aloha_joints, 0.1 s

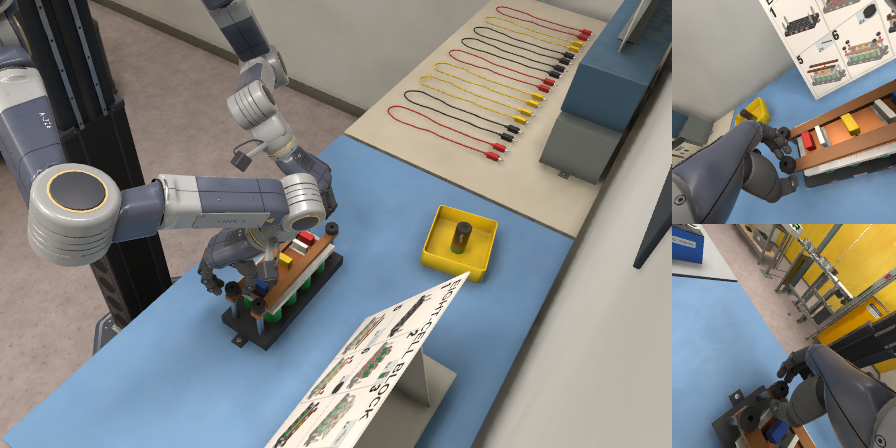R joints 15 75 -106 69 99 -103 -151, 402 -122 113, 0 0 -100, -89 -46 0, 32, tips 15 23 124, 23 70 125, 7 70 125, -10 40 66, -21 39 59. L joints 58 22 -104 114 -11 -90 60, 403 98 113, -1 0 -100, -98 -21 0, 31, tips 15 -24 125, 24 -70 125, 7 -69 125, -10 -41 65, -22 -39 60. Torso joints 722. Base. Camera 829 -519 889, -34 59 -73, 83 55 5
[1.015, 0.379, -1.809, 1.983, -0.194, -1.568, 1.050, 0.32, 0.015, -0.024, 0.125, 0.024, -0.070, 0.125, 0.007, -0.069, 0.125, -0.010, -0.041, 0.065, -0.022, -0.039, 0.060, 0.268, 1.306, -1.844, 1.201, 1.721, -1.794, -2.638, 0.33, 0.015, 0.023, 0.124, 0.023, 0.070, 0.125, 0.007, 0.070, 0.125, -0.010, 0.040, 0.066, -0.021, 0.039, 0.059, 0.722, 0.000, 0.000, 0.000]

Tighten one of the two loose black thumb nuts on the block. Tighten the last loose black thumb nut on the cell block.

[1.022, 0.379, -1.817, 1.984, -0.194, -1.566, 1.053, 0.25, 0.015, -0.030, 0.125, 0.024, -0.065, 0.125, 0.006, -0.064, 0.125, -0.010, -0.041, 0.066, -0.021, -0.039, 0.059, 0.270, 1.306, -1.844, 1.202, 1.722, -1.792, -2.636, 0.27, 0.015, 0.029, 0.124, 0.023, 0.067, 0.125, 0.007, 0.065, 0.125, -0.010, 0.040, 0.066, -0.021, 0.039, 0.059, 0.722, 0.000, 0.000, 0.000]
